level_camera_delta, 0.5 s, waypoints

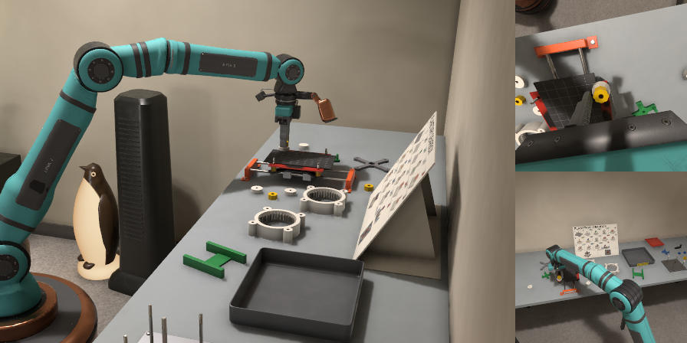R 93 594 1851, 0 100 0, 20 0 98, 34. Base. Camera 687, 1 35 94, 100 -2 0

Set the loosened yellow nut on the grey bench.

R500501500500555500485 B500500500
